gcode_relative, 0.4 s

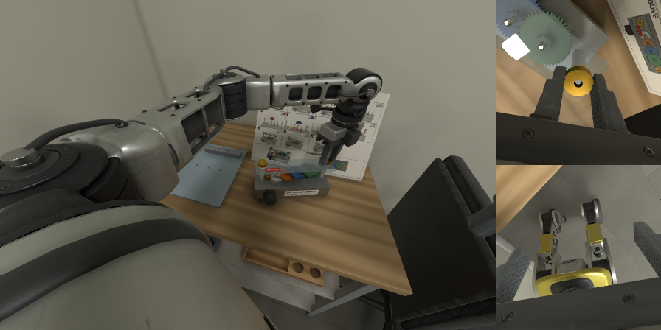R 300 -100 324, 0 0 -100, 0 -100 0, 110. L 539 156 132, 0 0 -100, 96 -29 0, 27. Base. Head 45 43. Camera 99 59 459, 52 52 -68, 71 -71 0

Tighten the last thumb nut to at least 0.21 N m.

T2 G91 G1 X0.0 Y0.0 Z0.0 A0.0 B0.0 C-45.7 S17.5
